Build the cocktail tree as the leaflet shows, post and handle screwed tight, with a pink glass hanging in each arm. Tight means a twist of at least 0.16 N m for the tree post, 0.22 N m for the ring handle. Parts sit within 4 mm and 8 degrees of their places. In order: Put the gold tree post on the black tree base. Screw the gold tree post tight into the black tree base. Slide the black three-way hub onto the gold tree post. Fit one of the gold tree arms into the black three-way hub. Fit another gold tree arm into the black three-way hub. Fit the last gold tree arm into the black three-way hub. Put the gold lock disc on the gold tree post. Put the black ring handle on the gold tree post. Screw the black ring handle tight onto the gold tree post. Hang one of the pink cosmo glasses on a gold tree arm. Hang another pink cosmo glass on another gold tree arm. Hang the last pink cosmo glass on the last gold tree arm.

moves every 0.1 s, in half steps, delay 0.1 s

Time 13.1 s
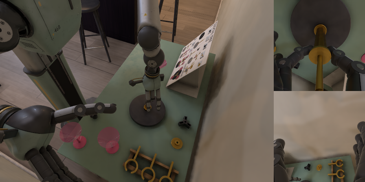C554 R487569268596517478473538412126t500425645i523574647m500574647r477574647e362505294 L521651353501600498490502600020t500521644i523422645m500483646r477422645e513546422

L498500502500610500500
L498500502500608500500
L498500504500606500500e488488484
L498500504500606500500e494500488
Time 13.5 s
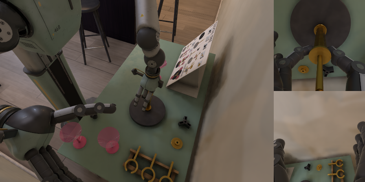C554 R487569268596517478473538412126t500425645i523574647m500574647r477574647e362505294 L521651353499600498573502568020t500521644i523422645m500483646r477422645e509539419

L498500504500608500500e498506492
L498500504500610500500e496504490
L500500504500608500500e498506492
L500500504500610500500e500508496
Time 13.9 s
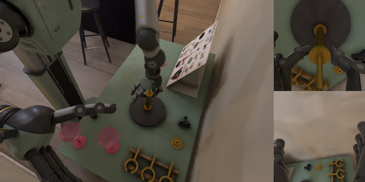C554 R487569268596517478473538412126t500425645i523574647m500574647r477574647e362505294 L521651353498600500600502492020t500521644i523422645m500483646r477422645e509540418

L500500504500608500500e498508492
L500500504500608500500e498508492
L500500502500608500500e496502492
L500500502500608500500e496504492
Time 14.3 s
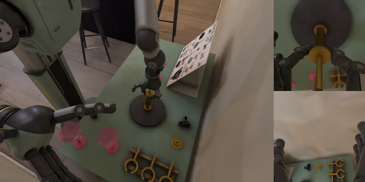C554 R487569268596517478473538412126t500425645i523574647m500574647r477574647e362505294 L521652354499600501563502422020t500520644i523422645m500483646r477422645e508540417

L500500504500608500500e498506494
L500500502500610500500e500506496
L500500502500606500500e500504496
L500500502500606500500e498502496
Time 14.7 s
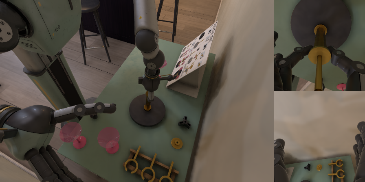C554 R487569268596517478473538412126t500425645i523574647m500574647r477574647e362505294 L521652354500600502496502400020t500520644i523422645m500483646r477422645e508541417

L500500502500608502500e498502496
L500500502500610502500e500502498
L500500502500610500500e498498496
L500500502500604500500e498498498
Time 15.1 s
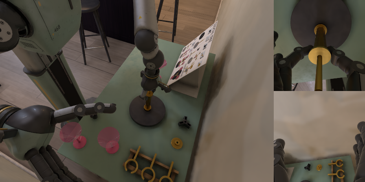C554 R487569268596517478473538412126t500425645i523574647m500574647r477574647e362505294 L521652354502600502419503441020t500520644i523422645m500483646r477422645e508540417

L500500502500584500500
L500500502500558500500
L500500502500532500500
hold
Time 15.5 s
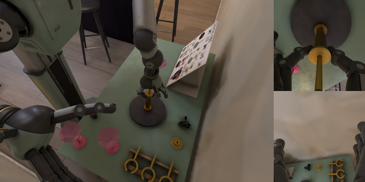C554 R487569268596517478473538412126t500425645i523574647m500574647r477574647e362505294 L521652354503600501401503484020t500521644i523422645m500483646r477422645e507538416

hold
L500498502
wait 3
Lt500485494i500501500m500522490r500501500
L500500502t500494498i500501500m500509497r500501500
L498502502t500501500i500499500m500500501r500499500
L498502502i500499500m500499500r500499500
hold
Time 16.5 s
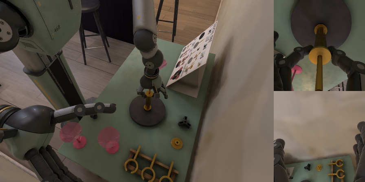C554 R487569268596517478473538412126t500425645i523574647m500574647r477574647e362505294 L521652354503600501401503484023t500522644i523421645m500482646r477421645e507538416

Lt500501500m500499499
Lt500502500m500498500
Lt500506500i500495497m500493500r500495497
Lt500511500i500486492m500490500r500486492
Lt500508500i500484490r500484490
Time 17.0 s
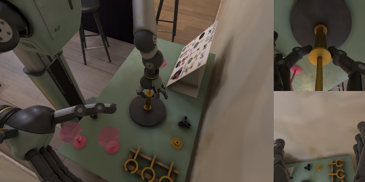C554 R487569268596517478473538412126t500425645i523574647m500574647r477574647e362505294 L521652354503600501401503484027t500524644i523421645m500479646r477421645e507538416

Lt500504500i500484490m500495500r500484490
Li500488491m500498501r500488491
hold
Li500495496r500495496
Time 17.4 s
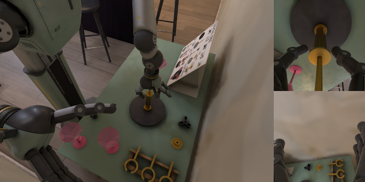C554 R487569268596517478473538412126t500425645i523574647m500574647r477574647e362505294 L521652354503600501401503484043t500532644i523401632m500471646r477401632e507538416

L500498502500498500500
L500498502498480502500
L498500502496456504500
L498502504496426504500
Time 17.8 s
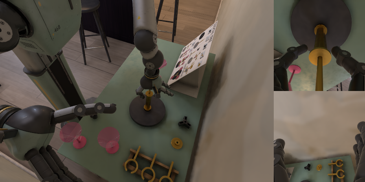C554 R487569268596517478473538412126t500425645i523574647m500574647r477574647e362505294 L521652353501600500403502474043t500532644i523397629m500471647r477397629e509540418

L498500504498404502500
L498498504500392500500
L498498502500390500500
L498498502500388500500
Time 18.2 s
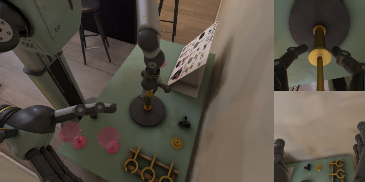C554 R487569268596517478473538412126t500425645i523574647m500574647r477574647e362505294 L521652354500600499444499417043t500532644i523397629m500471647r477397629e512547421

L498498502502388500500
L498498502502388500500
L498500502500386500500e504526500
L498500504500390498500e502508502
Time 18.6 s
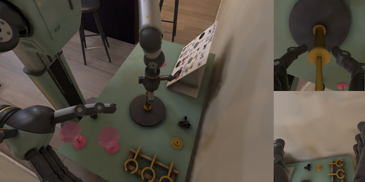C554 R487569268596517478473538412126t500425645i523574647m500574647r477574647e362505294 L521652354500600500515500401043t500532644i523397629m500471647r477397629e514552423

L498498502500388498500e498500496
L498496502500388500500e498506494
L498498502500390500500e498500496
L500500502500390500500e498500496
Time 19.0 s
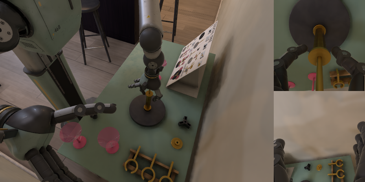C554 R487569268596517478473538412126t500425645i523574647m500574647r477574647e362505294 L521652354500600500589500454043t500532644i523397629m500471647r477397629e514554423

L498498502500390500500e498502496
L498498502500388500500e498500496
L500498502500388500500e500506498
L500498502500390500500e498504494
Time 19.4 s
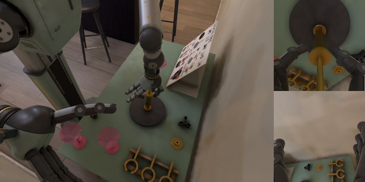C554 R487569268596517478473538412126t500425645i523574647m500574647r477574647e362505294 L521652353500600500593500536043t500532644i523397629m500471647r477397629e514554423

L498498502500390500500e498500496
L498498502500388500500e498500496
L500498502500390500500e498500496
L500498504500390500500e500506498
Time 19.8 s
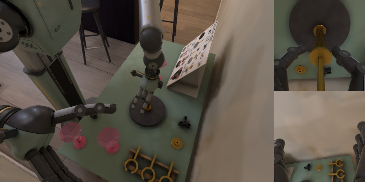C554 R487569268596517478473538412126t500425645i523574647m500574647r477574647e362505294 L521652353500600500537500593043t500532644i523397629m500471647r477397629e514554423

L498498504500388500500m500502500e500500500
L500498504500390500500t500496501m500505500e498500496
L500498502500392500500e500502500
L498498502500408500500t500496501
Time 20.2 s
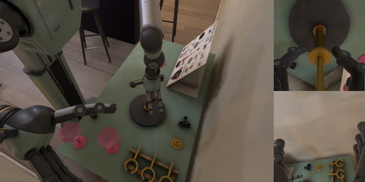C554 R487569268596517478473538412126t500425645i523574647m500574647r477574647e362505294 L521652353500600500456500590039t500530645i523397629m500473647r477397629e514554423

L498500502500434500500t500497499m500506498
L498500502500466500500t500498500m500501500
L498498504m500499500
Lt500499500
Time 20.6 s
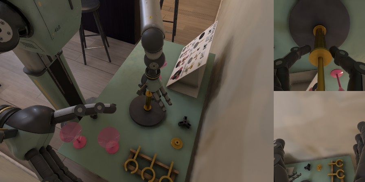C554 R487569268596517478473538412126t500425645i523574647m500574647r477574647e362505294 L521652353500600500424500564032t500527645i523397629m500477646r477397629e515556423

hold
Lt500499500m500501500
L500496502t500495500m500505500
hold
L498496502t500495500m500505500
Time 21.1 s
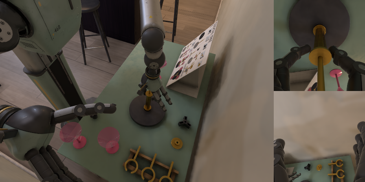C554 R487569268596517478473538412126t500425645i523574647m500574647r477574647e362505294 L522652354500600500424500565027t500524645i523397629m500479646r477397629e515556423

Lt500499500m500501500
L498496502498518498500t500495498i500501501m500506498r500501501e496488494
L498498502498544498500t500490497i500504503m500514495r500504503
L498498502500574498500t500485494i500507506m500521491r500507506
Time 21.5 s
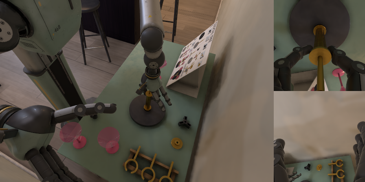C554 R487569268596517478473538412126t500425645i523574647m500574647r477574647e362505294 L521652353500600499435501576022t500522645i523399630m500482646r477399630e514554423

L498498502500596500500
L498498502500608500500t500485495i500506505m500520492r500506505e488468486
L500498504500610500500i500506505r500506505
L500498502500610500500t500485495i500506505r500506505
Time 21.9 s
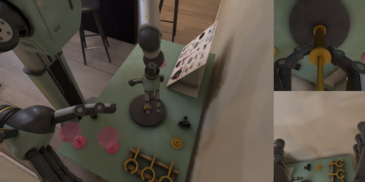C554 R487569268596517478473538412126t500425645i523574647m500574647r477574647e362505294 L521652353500600499505501600020t500521644i523406636m500483646r477406636e513548421

L500498502500610500500
L500498502500608500500e482466484
L500498502500608500500
L500498502500610498500e486476488
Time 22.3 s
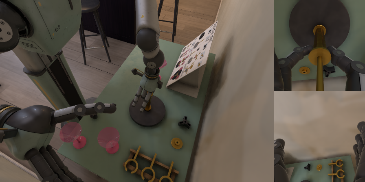C554 R487569268596517478473538412126t500425645i523574647m500574647r477574647e362505294 L521652354500600500570500571020t500520645i523412640m500483646r477412640e510543419

L500498502500610498500e494492494
L500498502500608500500e498500496
L500498502500610500500e498500496
L500498502500610500500e498500496
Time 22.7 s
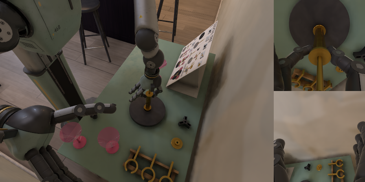C554 R487569268596517478473538412126t500425645i523574647m500574647r477574647e362505294 L521652354500600500599500487020t500520645i523412641m500482646r477412641e509540418

L498498502500612500500e496496496
L498498502500610500500e498500496
L498498502500610500500e500504498
L498498502500610500500e500504498
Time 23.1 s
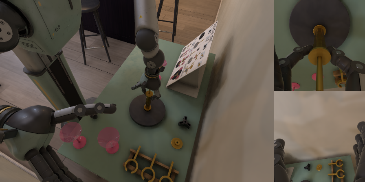C554 R487569268596517478473538412126t500425645i523574647m500574647r477574647e362505294 L521652354500600500557500418020t500520645i523412641m500482646r477412641e509539418

L498498502500610500500e498500498
L498498502500610500500e500504498
L498498502500610500500e502504502
L500498502498610500500e500500500
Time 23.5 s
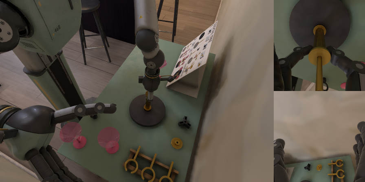C554 R487569268596517478473538412126t500425645i523574647m500574647r477574647e362505294 L521652354500600500488500401020t500520645i523412641m500482646r477412641e508539418

L500498502498610500500e498498498
L498498502500610500500e498502496
L500498502500606498500e500504498
L500498502500586500500
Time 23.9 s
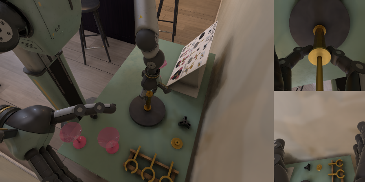C554 R487569268596517478473538412126t500425645i523574647m500574647r477574647e362505294 L521652353501600500414501450020t500520645i523412641m500482646r477412641e508539418

L500498504500562500500t500488496i500499499m500518493r500499499e496496494
L500498504500536500500t500495498i500499500m500508497r500499500
Lt500501500m500500501
Li500499499m500499500r500499499
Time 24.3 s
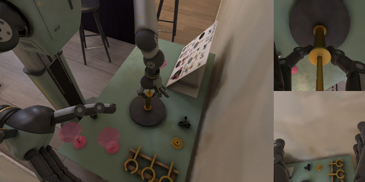C554 R487569268596517478473538412126t500425645i523574647m500574647r477574647e362505294 L521652354501600500402501478022t500522645i523413641m500482646r477413641e508538417

Lm500499500
Lt500500499
Lt500502500m500498500
Lt500506500i500496498m500493500r500496498
Lt500510500i500491494m500490500r500491494
Lt500508500i500489492m500492500r500489492
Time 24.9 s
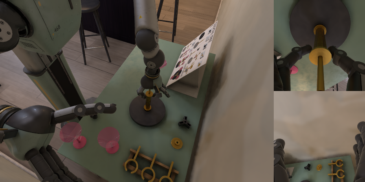C554 R487569268596517478473538412126t500425645i523574647m500574647r477574647e362505294 L522652354501600500403501478034t500527645i523409638m500476646r477409638e508538417

Lt500505500
Lt500501500i500495495r500495495
Li500495496m500499500r500495496
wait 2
L498498502500480500500i500496496r500496496
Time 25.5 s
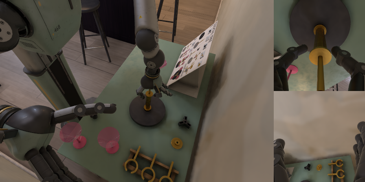C554 R487569268596517478473538412126t500425645i523574647m500574647r477574647e362505294 L522652354501600500403500478043t500531645i523400632m500471646r477400632e508538417

L498498502500454500500
L498500504498426500500
L498498504498404500500i500497498r500497498
L498498504500392500500
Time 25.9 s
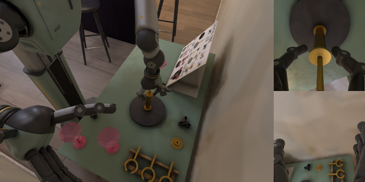C554 R487569268596517478473538412126t500425645i523574647m500574647r477574647e362505294 L521652354500600499420500440043t500531645i523400632m500471646r477400632e511543420

L498498502500390500500i500497497r500497497
L498500500500388500500
L498500502500388500500
L496498502500390500500
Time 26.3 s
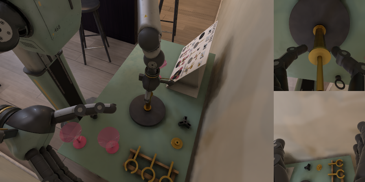C554 R487569268596517478473538412126t500425645i523574647m500574647r477574647e362505294 L521652354500600499491499400043t500531645i523398629m500471646r477398629e513550422

L498498502500390500500
L500498504500390500500e500508498
L498498504500390500500e498500496
L498498502500388498500e498500496
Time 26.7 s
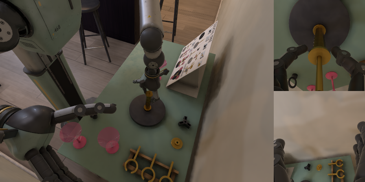C554 R487569268596517478473538412126t500425645i523574647m500574647r477574647e362505294 L521652354500600500568499427043t500531645i523397629m500471646r477397629e514553423

L498498500500390500500e498500496
L498498500500390500500e498500496
L498498502500390500500e498500496
L498498502500388500500e498500496
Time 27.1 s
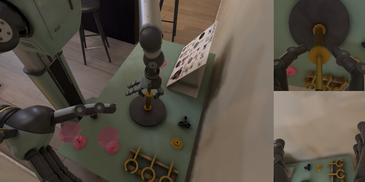C554 R487569268596517478473538412126t500425645i523574647m500574647r477574647e362505294 L521652353501600500600499501043t500531645i523397629m500471646r477397629e514554423

L500498502500390500500e500500500
L500498502498388500500e498498496
L500498502500390500500e500506498
L498498504500388500500e500506498
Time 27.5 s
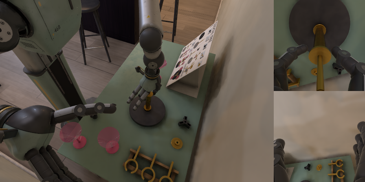C554 R487569268596517478473538412126t500425645i523574647m500574647r477574647e362505294 L521652353501600499567500575043t500531645i523397629m500471646r477397629e514554423

L498500504500388500500e498500496
L500498502498388500500e498500496
L500498502498388500500t500499500m500501500e498500496
L500498504500388500500t500495500m500504500e500502500
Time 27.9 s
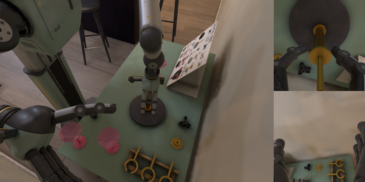C554 R487569268596517478473538412126t500425645i523574647m500574647r477574647e362505294 L521652353500600499489501599043t500531645i523397629m500471646r477397629e514554423

L498498504500392500500t500497499i500501501r500501501e498500496
L498498502500410500500t500499500i500500501m500500501r500500501
L498498502500436500500t500498500m500502500
L500500504500466500500t500496499i500501501m500506498r500501501
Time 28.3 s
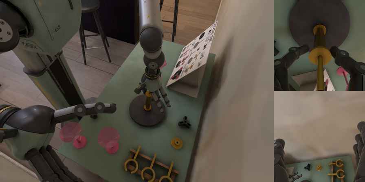C554 R487569268596517478473538412126t500425645i523574647m500574647r477574647e362505294 L521652353500600500425500567038t500528645i523397629m500473647r477397629e514555423

L500500504498488500500t500500501i500501500m500501500r500501500
L498498502t500499500m500502500
Lt500494499i500501500m500509498r500501500
Lt500499500i500498498m500499500r500498498
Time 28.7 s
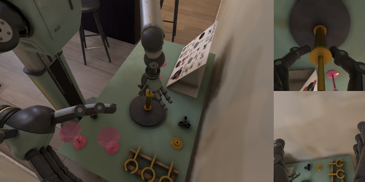C554 R487569268596517478473538412126t500425645i523574647m500574647r477574647e362505294 L521652353500600499419501559033t500527645i523401632m500476646r477401632e515556424

Li500498498r500498498
Lt500499501i500494495m500499502r500494495
L498498504t500496501m500503501
hold
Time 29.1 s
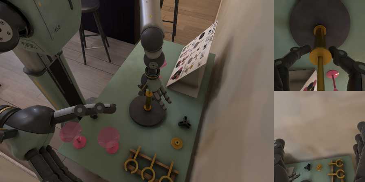C554 R487569268596517478473538412126t500425645i523574647m500574647r477574647e362505294 L521652353500600499419501559030t500525645i523401633m500477647r477401633e515556424

Lt500495500m500505500
Lt500496498i500500499m500505498r500500499
Lt500492496i500503502m500513495r500503502
Lt500486494i500506505m500520491r500506505
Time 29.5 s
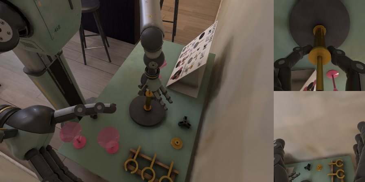C554 R487569268596517478473538412126t500425645i523574647m500574647r477574647e362505294 L521652354500600499419501559023t500522645i523399630m500481647r477399630e515556424

Lt500485494i500506505m500521491r500506505
Li500506505r500506505
Lt500486495i500506505r500506505
L500496504500510498500i500507505r500507505
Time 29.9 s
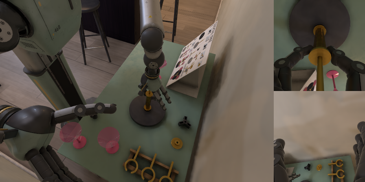C554 R487569268596517478473538412126t500425645i523574647m500574647r477574647e362505294 L521652354500600499419501559020t500521644i523405635m500483646r477405635e515556424

L498496502502532498500i500507504r500507504e492482488
L498498502502558500500i500506504r500506504
L498498502502586500500i500506504r500506504
L498496504500604500500i500507504r500507504
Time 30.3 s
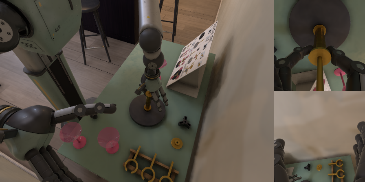C554 R487569268596517478473538412126t500425645i523574647m500574647r477574647e362505294 L521652353501600500442500582020t500521644i523412640m500483646r477412640e513552422

L498496504500610502500i500504502r500504502e488466488
L498498504502612502500
L498496502502614500500i500502501r500502501
L498496504500610500500e484468486
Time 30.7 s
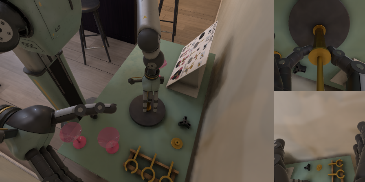C554 R487569268596517478473538412126t500425645i523574647m500574647r477574647e362505294 L521652353501600501521499598020t500520644i523417643m500483646r477417643e511545419

L498498504500610502500
L500498504500610502500e488482488
L500498504500610500500e496494496
L498498504500612500500e498500496
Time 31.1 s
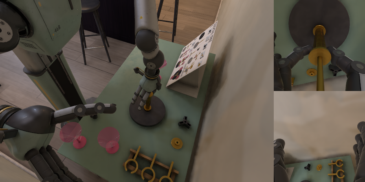C554 R487569268596517478473538412126t500425645i523574647m500574647r477574647e362505294 L521652354500600500586500550020t500520644i523419644m500482646r477419644e509540418

L498498504500614500500e498500496
L500498504500612500500e498502496
L500496504500610500500e500504498
L500496504500610500500e498502494
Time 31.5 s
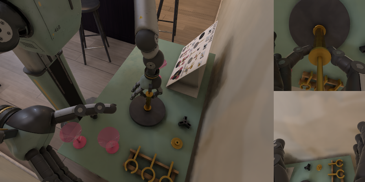C554 R487569268596517478473538412126t500425645i523574647m500574647r477574647e362505294 L521652354501600500595500468020t500520644i523419644m500482646r477419644e509540418

L500498504500610500500e498500496
L500498504500612500500e498500496
L500498504500612500500e500504498
L500498504500612500500e498500496
